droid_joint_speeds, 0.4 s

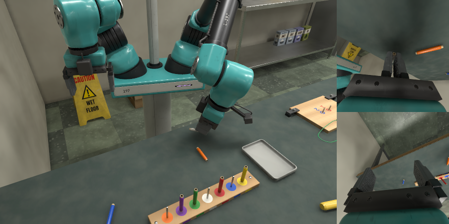R joints -12 23 112 -25 53 28, 553 -236 183, 0 0 -100, 0 100 0, 94. L joints -15 46 96 1 47 -104, 612 74 37, -16 -31 -94, 87 -50 1, 8. Camera 1130 -121 485, -80 14 -58, 17 98 -1

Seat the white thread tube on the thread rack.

[0.00, 0.00, 0.00, 0.00, 0.00, 0.00, 0.00, -0.20, -0.13, 0.14, -0.94, -0.08, 0.75, 1.00]
